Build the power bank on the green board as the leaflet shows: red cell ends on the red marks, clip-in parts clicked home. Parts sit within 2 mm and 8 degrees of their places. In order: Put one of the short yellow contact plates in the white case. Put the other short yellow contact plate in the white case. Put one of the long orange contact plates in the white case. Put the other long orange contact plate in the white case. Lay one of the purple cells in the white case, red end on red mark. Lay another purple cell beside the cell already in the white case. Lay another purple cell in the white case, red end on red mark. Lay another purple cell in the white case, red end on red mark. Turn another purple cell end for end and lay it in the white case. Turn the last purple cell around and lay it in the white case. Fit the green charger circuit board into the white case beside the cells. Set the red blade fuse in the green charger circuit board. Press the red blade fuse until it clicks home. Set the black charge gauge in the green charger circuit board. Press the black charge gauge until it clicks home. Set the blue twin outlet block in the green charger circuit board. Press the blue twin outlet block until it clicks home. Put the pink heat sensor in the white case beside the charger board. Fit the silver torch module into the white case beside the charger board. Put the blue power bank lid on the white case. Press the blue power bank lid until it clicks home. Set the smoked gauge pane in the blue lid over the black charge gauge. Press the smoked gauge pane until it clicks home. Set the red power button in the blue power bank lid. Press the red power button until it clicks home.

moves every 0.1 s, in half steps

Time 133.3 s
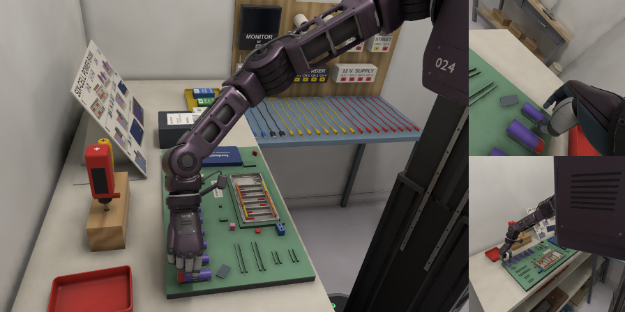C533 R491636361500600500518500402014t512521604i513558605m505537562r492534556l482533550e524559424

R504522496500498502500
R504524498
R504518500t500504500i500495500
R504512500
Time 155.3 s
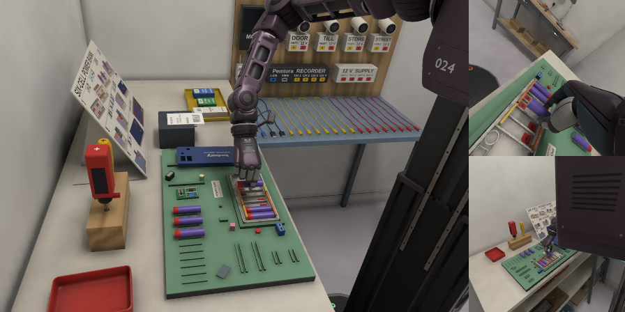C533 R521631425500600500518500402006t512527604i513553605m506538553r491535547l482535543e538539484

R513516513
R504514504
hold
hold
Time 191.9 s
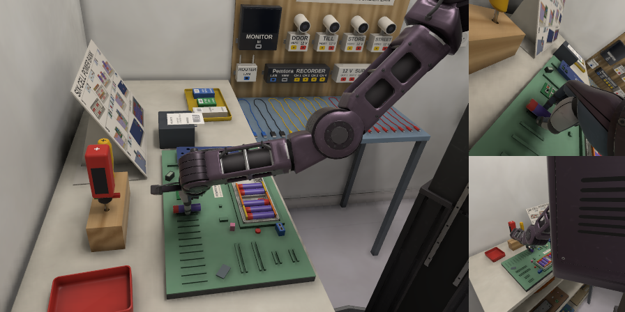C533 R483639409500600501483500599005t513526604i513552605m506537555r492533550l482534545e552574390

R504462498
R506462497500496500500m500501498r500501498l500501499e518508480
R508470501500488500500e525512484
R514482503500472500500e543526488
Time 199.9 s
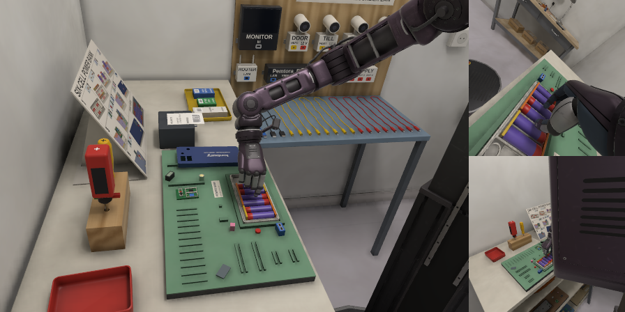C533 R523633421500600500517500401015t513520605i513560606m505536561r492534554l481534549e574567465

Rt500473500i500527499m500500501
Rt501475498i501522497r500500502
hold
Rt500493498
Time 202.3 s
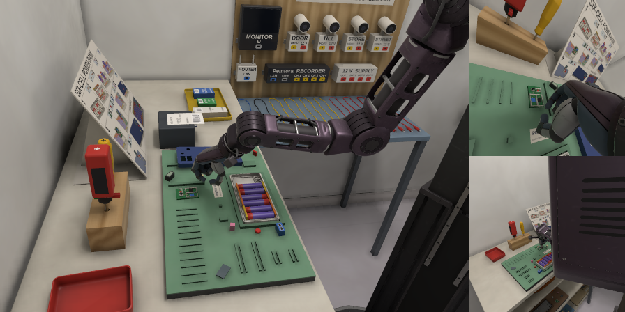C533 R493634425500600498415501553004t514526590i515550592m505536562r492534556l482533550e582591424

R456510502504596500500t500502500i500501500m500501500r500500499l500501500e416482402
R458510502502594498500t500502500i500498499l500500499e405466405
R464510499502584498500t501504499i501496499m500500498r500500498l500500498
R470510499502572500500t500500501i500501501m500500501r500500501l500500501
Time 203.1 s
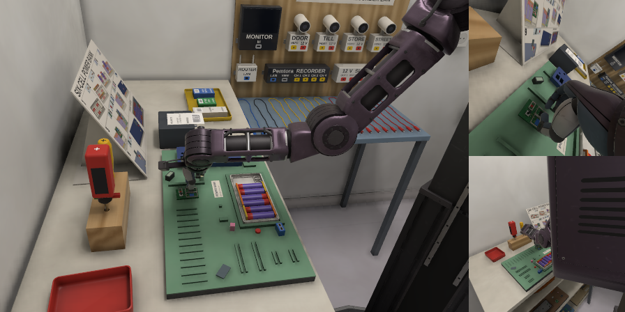C533 R482638426500600499479501598003t514528591i515551592m506537563r492534556l482533550e555580404

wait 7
R502498500
hold
hold
hold
hold
R504498500
hold
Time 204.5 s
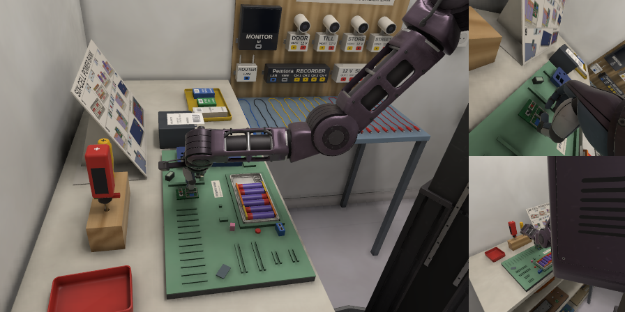C533 R482638426500600499478501598003t515528590i515551592m506537563r492534556l482533550e555580404

hold
hold
R506516501502502500500
R508530501
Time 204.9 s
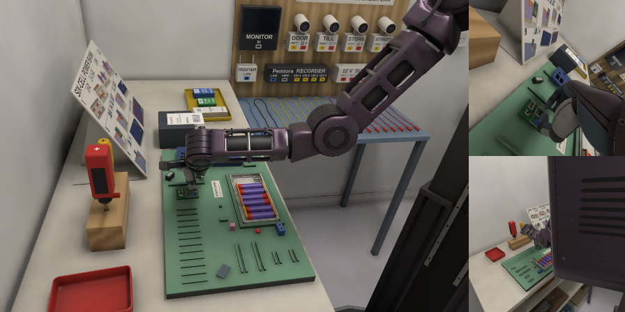C533 R483639426500600500478500598003t515528590i515551592m506537563r492534556l482533550e555580404

R508530501502502500500e491494495
R504518500t500505500i500495500e493492491
R502510498
Rt500505500i501494500
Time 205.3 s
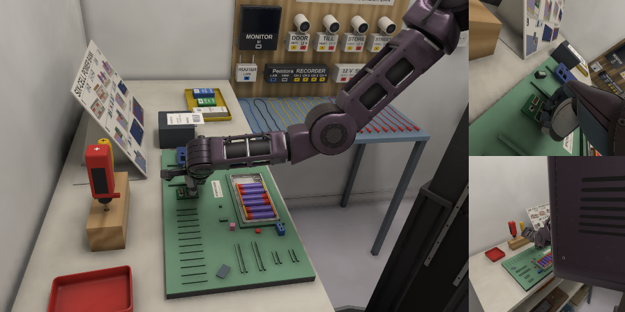C533 R483644426500600500479500598000t515531590i515547592m506537563r492534556l482533550e554579403

Rt500504500i501495499
Rt500499499i500499499
Rt500502498i500496498m500500498r500500499l500500499
Rt501504497i501495497m500500497r500500497l501500498
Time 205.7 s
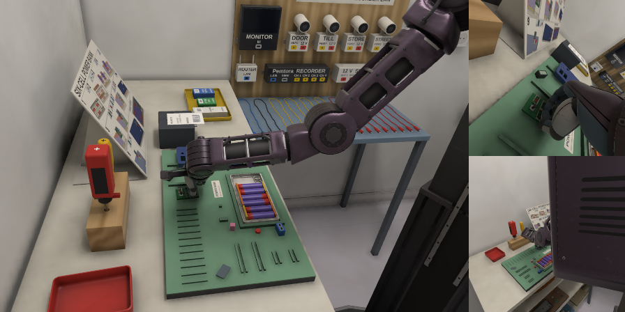C533 R483644426500600500479500598000t514532590i516544592m506537562r492534555l482533550e554579403

Rt501505498
Rm500500497l501500498
Rm500500497r500500498l501500498
Rr500500498
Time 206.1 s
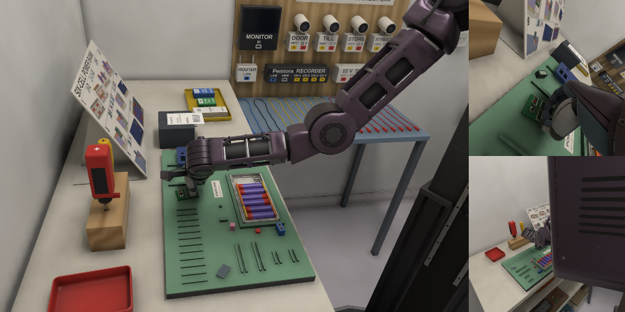C533 R483644426500600500479500598000t515532590i516544592m506537559r492534553l483533548e554579403

Rm500500497r500500498l500500498
hold
Rm500500497r500500498l500500498
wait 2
R502492500m500501498r500501498l500501499
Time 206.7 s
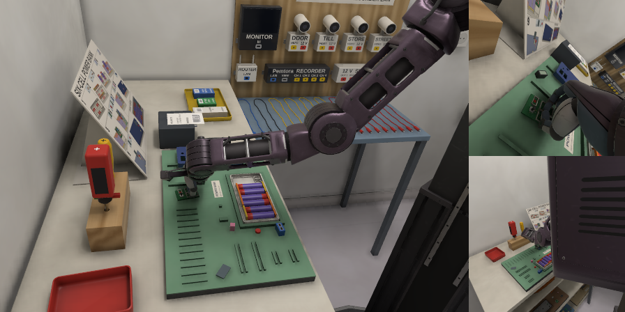C533 R483644426500600500479500598000t515532590i516544592m506537554r492533549l482533544e554579403

R502482500
R504468500
R504462500
R506466499500492500500
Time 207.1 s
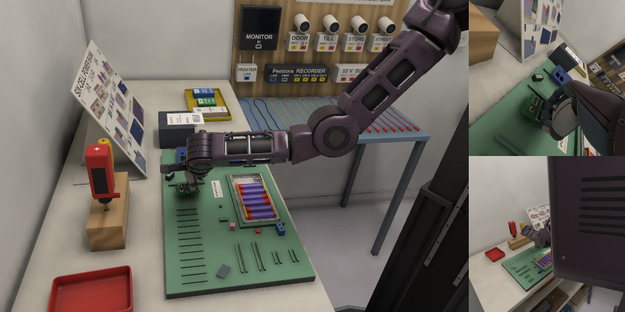C533 R483640426500600500479500598000t515532590i516544592m506538553r492534548l482534544e556580402

R508478501500482500500r499501499l500501499
R515488505500462500500
R521492508500446500500
R529492511500426500500
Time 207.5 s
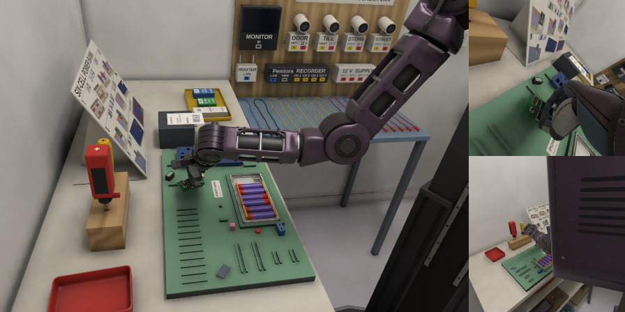C533 R485636427500600500464500593000t515532590i516544592m506538553r491535547l482535543e564585404

R535492513500414500500
R536492515500406500500e585532590
R536494515500404500500e574514626
R536496515500404500500e560494649
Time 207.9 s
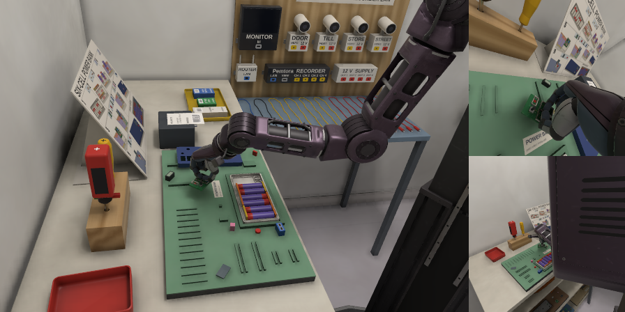C533 R492635430500600501415500552000t515532590i516544592m506538553r491535547l482535543e580591419

R535498513498404500500
R535498513498406498500
R535498513498404498500
R536498515500406498500
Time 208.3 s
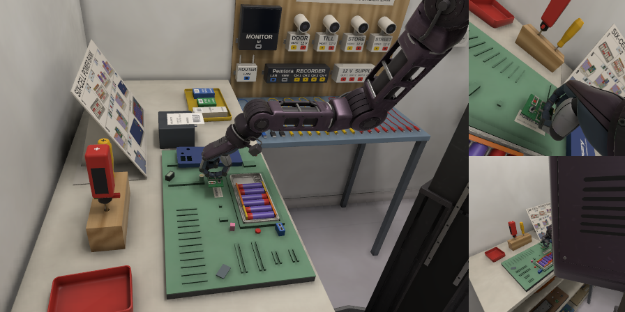C533 R498634432500600501400500499000t515532590i516544592m506538553r491535547l482535543e587585447

R534500515498404500500
R534502515498406498500e467420592
R534502517498404498500e460434562
R534502517500404498500e459456532
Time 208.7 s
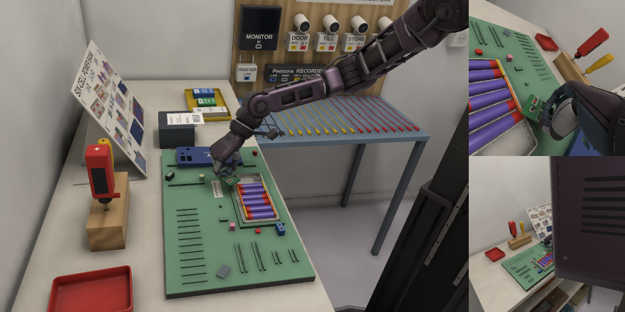C533 R505635435501600501425501434000t515532590i516544592m506538553r491535547l482535543e583570465

R532502515500406500500
R532504515500404500500
R531504513498406500500
R527504511498414498500
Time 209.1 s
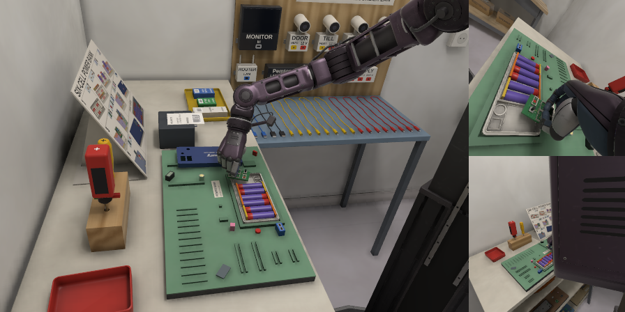C533 R511636438500600500478500402000t515532590i516544592m506538553r491535547l482535543e575566466

R523504510500428498500e447478491
R517506506502448500500e455474496
R513508505502468500500e468478499
R508512501500484500500e479494492
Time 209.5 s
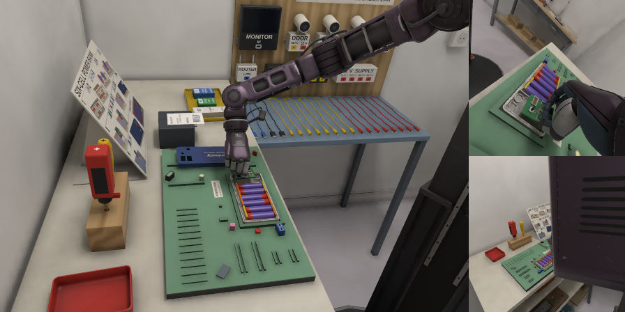C533 R515637439500600500516500401000t515532590i516544592m506538553r491535547l482535543e567562465

R504514500
hold
hold
hold
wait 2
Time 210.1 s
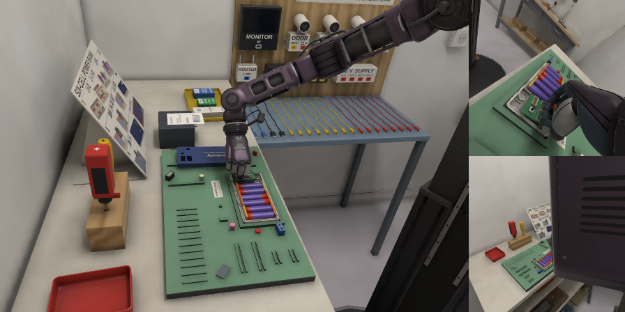C533 R515639439500600500518500402000t515532590i516544592m506538553r491535547l482535543e565563464

hold
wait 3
R500504500500514496500
R498508500499524494500
R498512498499522494500
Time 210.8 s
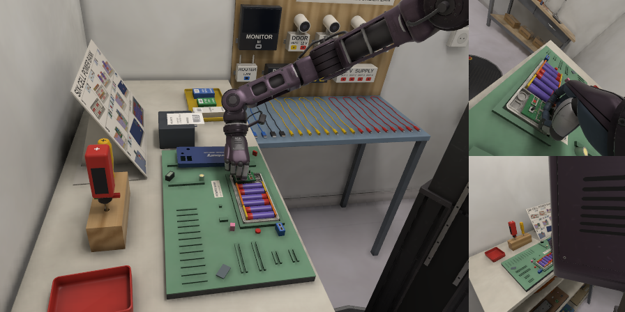C533 R515640440503600500509500400000t515532590i516544592m506538553r491535547l482535543e566563463

R500512496
R502510496500502500500
R502506498
hold
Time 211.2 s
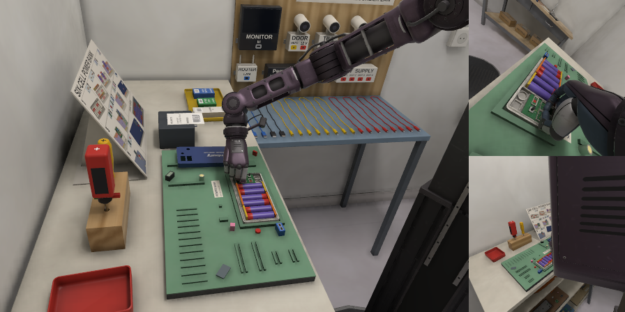C533 R515642439503600499506499400000t515532590i516544592m506538553r491535547l482535543e566565462

hold
hold
hold
R500500498
hold
hold
R502498498
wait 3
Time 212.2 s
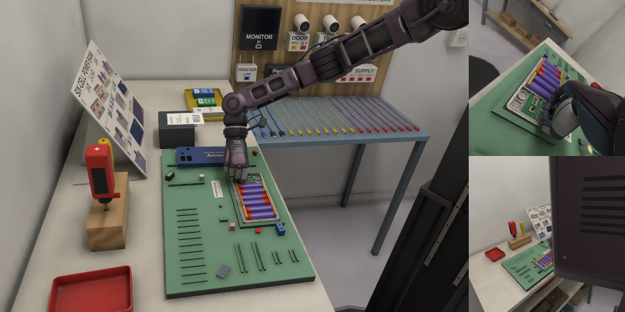C533 R515642439503600499506499400000t515532590i516544592m506538553r491535547l482535543e566565462

R502500498t501503499i500498499r500501500
R502502498t500501500i500499500r500500499
Rt500498500i500502500r500499500
Rt500495500i500505500r500499500
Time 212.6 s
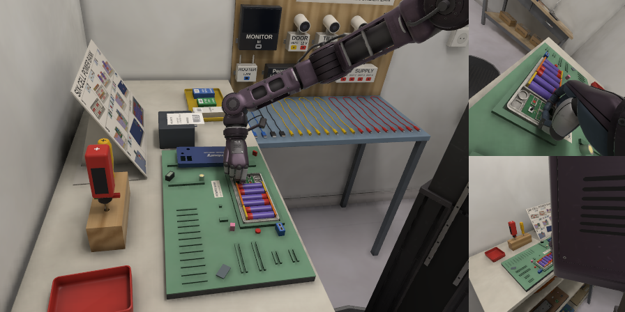C533 R515642439503600499506499400000t515532591i516544592m506538553r491535547l482535543e566565462

hold
Rr500501500
Rt500497500
Ri500503501
R500496498t500497501
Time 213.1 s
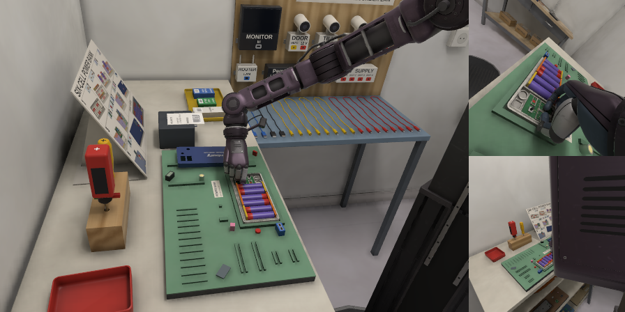C533 R515642440503600499506499400001t515528590i516547591m506538553r492535547l482535543e566565462

R500488498t500497501i500504501
R502480498i499503501
R502472500i499505500m500499502r500500501l500500501
R505472510500506500500t500501500i499502500m500499505r500500503l500499503
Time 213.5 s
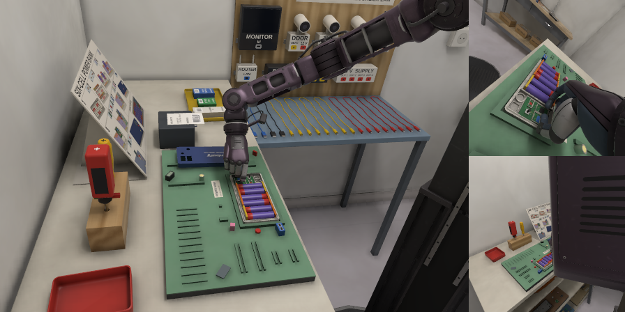C533 R515638440503600500506499400006t515526591i515552592m506537554r492535548l482535543e567563464

R510474523500514500500t500501500m500498506r500499506
R519480550500528502500m500499506l501498504
R525486576500540502500m500500505r500500503l500500503
R534492605500556502500r500500502
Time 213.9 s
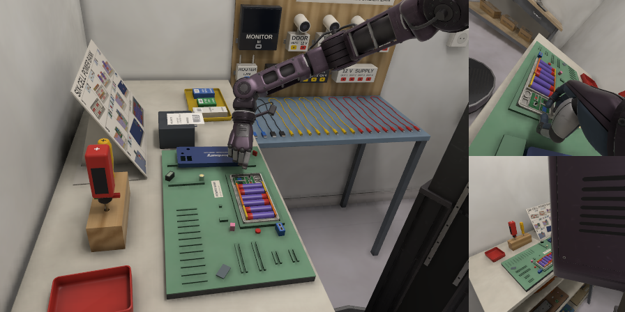C533 R518635451502600499486499401005t515527591i515552592m506536561r492534553l482534548e574559471

R539496619502564502500r500500502l500500501
R539502617502562504500l500500501
R534508599502552504500e552496515
R523516568502538502500r500500501l500500501
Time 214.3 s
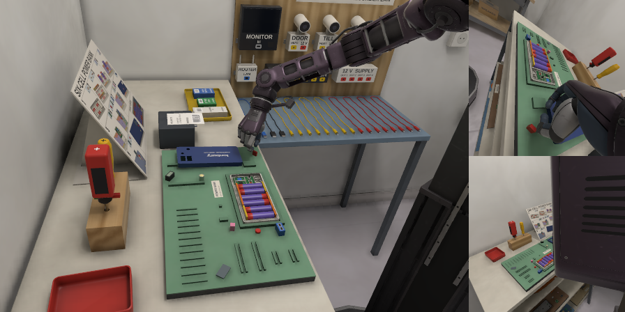C533 R525636472500600499450499413005t515527591i515552592m506536562r492534555l481534549e587558476

R514520543502524500500
R504514518502512500500
R502506504l501499501
hold
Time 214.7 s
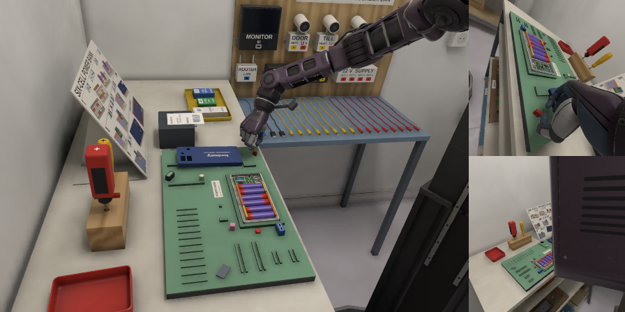C533 R526638476500600500443500418005t515527591i515552592m506536562r492534555l482533550e589559476

hold
hold
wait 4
R497498494
hold
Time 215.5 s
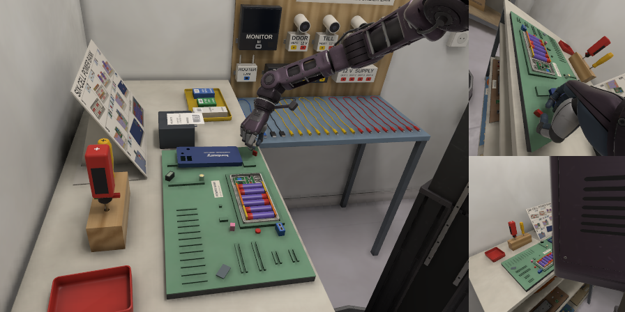C533 R526638476500600500443500418005t515527591i515552592m506536562r492534556l482533550e589559476

hold
hold
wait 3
R500506496
R501514494
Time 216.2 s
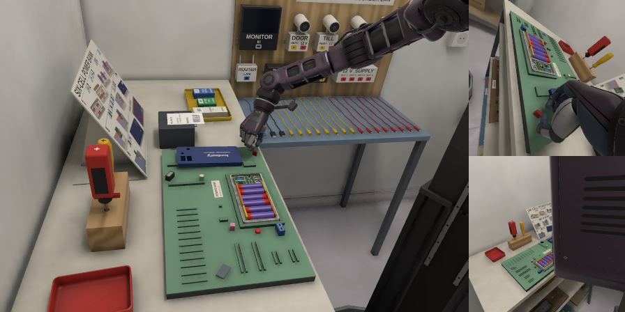C533 R526638476500600500443500418005t515527591i515552592m506536562r492534556l482533550e589559476

R501516494
R502514496t500504500i500494500
R500508496
R500506496t500504500i501494500
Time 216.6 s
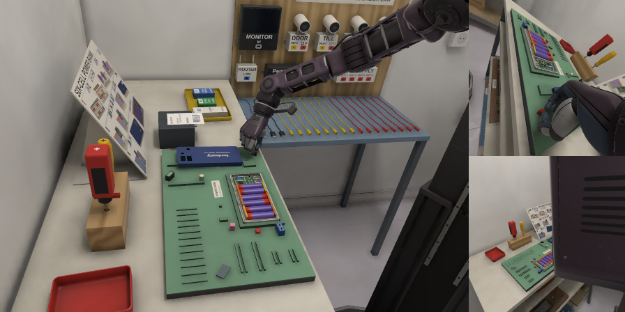C533 R526642475500600500443500418000t515530591i515548592m506536562r492534556l482533550e588561474

Rt500503500i501494499
Rt500503500
Rt500499499i500498499
Rt501502497i501497497m500500499r500500498l500500498
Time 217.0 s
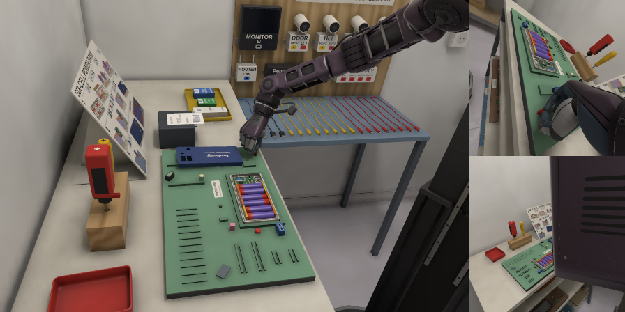C533 R526642475500600500443500418000t515530591i516545592m506536562r492534555l482533550e587561474

Rt501503497i501496497m500500497
Rt501505498i501496498r500500497
Rm500500497l501500498
R502498498m500500497r500500498
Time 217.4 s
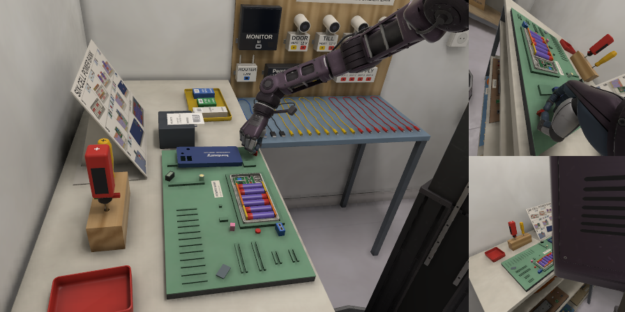C533 R526642475500600500443500418000t515530590i516545592m506537558r492534553l482533547e587561474

R502492498r500500498l501500498
R500482498m500500497r500500498l500500498
R500468496
R499460494t500504498m500501498r500500498l500501499
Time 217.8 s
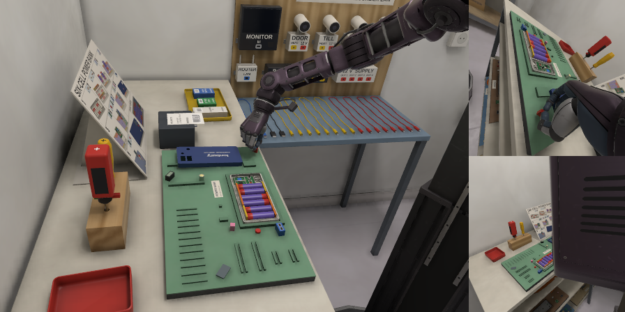C533 R526638475500600500443500418000t515530590i516545592m506537555r492534550l482533545e589559475

R499464486500506500500
R497472472500516500500
R493482446500534500500
R491486427502546500500r500501499l500501499e524466522
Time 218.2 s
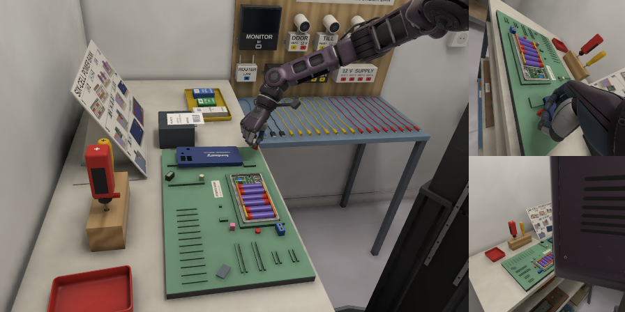C533 R525633469500600501432501427000t515530590i516545592m506537554r492534549l482534545e594555479

R491490423500546500500e506460522
R492496432500540500500e484456520
R492500440498536500500e479470512
R494500440498536500500e498500500
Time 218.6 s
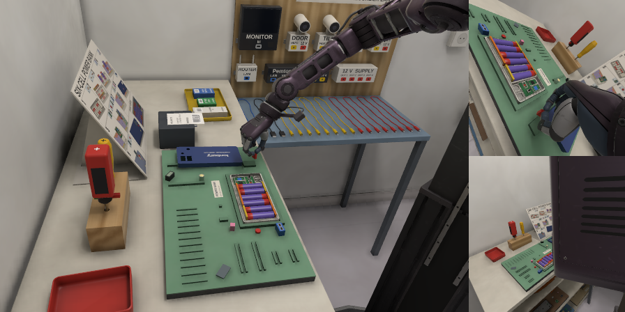C533 R524633457501600501415501447000t515530590i516545592m506537554r492535549l482535544e593547483

R494498436496536500500e542562472
R491502425498544502500e570618435
R488506421500550502500
R490512435502544502500
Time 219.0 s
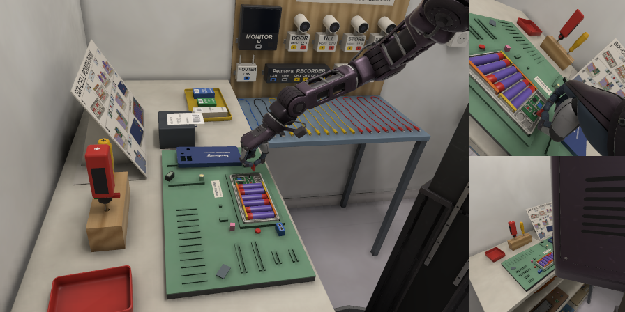C533 R522633445500600499405500469000t515530590i516545592m506537554r492535549l482535544e603565472

R492518457502528500500
R494520478502514500500
R497518492
hold
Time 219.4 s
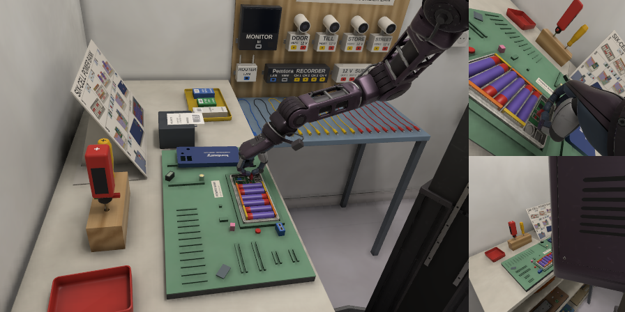C533 R521637439500600500402500482000t515531590i516545592m506537554r492535549l482535544e606574463

R502504500
hold
hold
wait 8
R502504498496508504500
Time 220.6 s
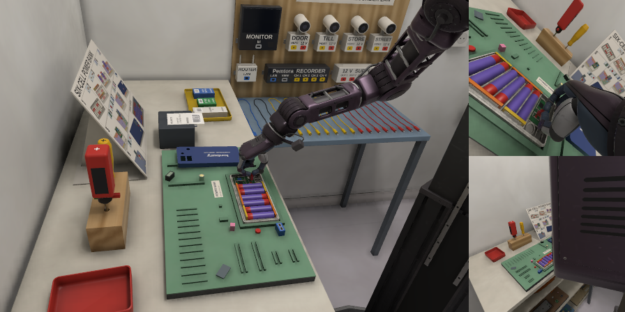C533 R521637439500600500402500482000t515530590i516545592m506537554r492535549l482535544e606574463

R502508498495516509500
R502512498497516508500
R500512496
R500512498
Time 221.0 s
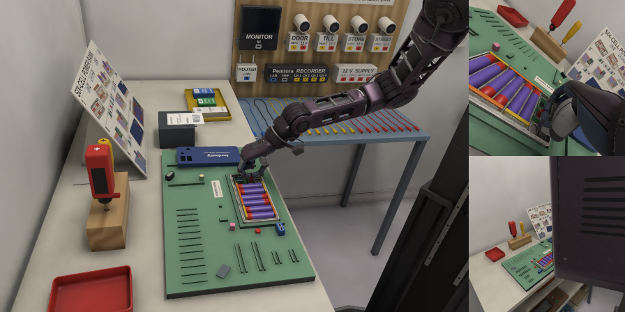C533 R521639439496600498401495490000t515531590i516545592m506537554r492535549l482535544e609578458

R500510498
hold
hold
hold
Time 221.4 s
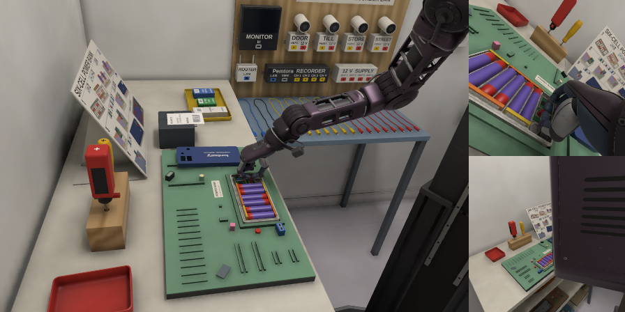C533 R521640439495600498401495490000t515530590i516545592m506537554r492535549l482535544e609578458

hold
hold
hold
hold
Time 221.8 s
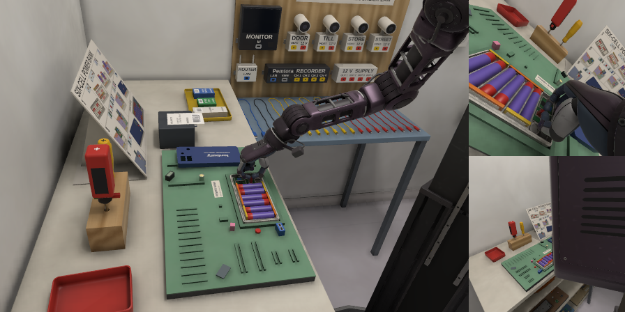C533 R521640439495600498401495490000t515530590i516545592m506537554r492535549l482535544e609578458

R500504498t501502499i500498499
R500506498t501500500i500499500
Rt500498500i500502500
R502502498t500496500i500505500
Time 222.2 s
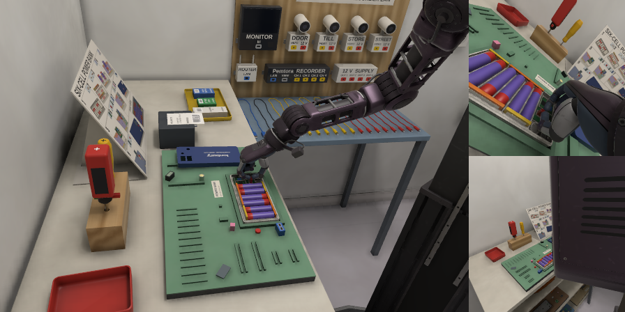C533 R521640439495600498401495490000t515530590i516545592m506537554r492535549l482535544e609578458

Rt500496500
R502496498t500497500i500505500m500500501r500500501l500500501
R500492498t500500501i499503500m500499504r500499502l500498502
R500488498t499505501i499495500m499499508r500499507l500498506
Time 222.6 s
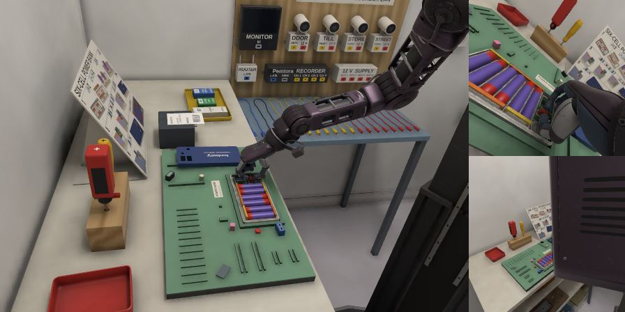C533 R521640439495600498401495490005t515526590i516551592m506537556r492535550l482534545e609578458

R500488498i500495500
R502492498t500505500i500495500m500500504
Rt500504500i500495500
Rt500503500i500496500
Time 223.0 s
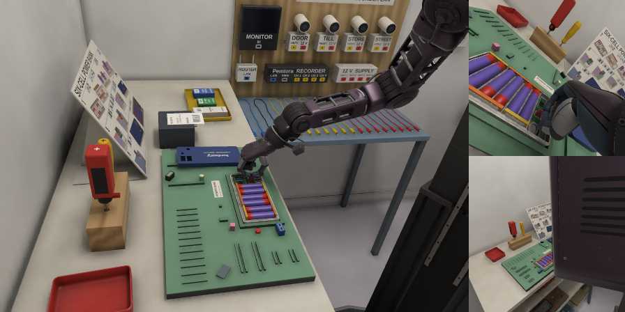C533 R522638439495600498401495490000t514532591i516545592m505536562r492534556l482533550e609578459

Rt500503500
Rt500504499
Rt501506496i501493495r500500499l500500499
Rt502509494i503489493m500500497r500500497l501500498
R500502496t501503498i501495497
R500506496t501502499i501497498l501501498
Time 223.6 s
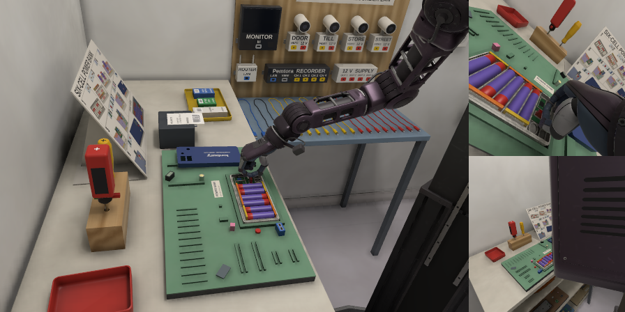C533 R522638439495600498401495490000t514534590i516543592m506536560r492534553l482533548e609578459

R500512498m500500497r500500498l500500498
R500518498t500502499r500500498l500500498
R502526498l500501499
R502534498t502511494i502489493r500501499
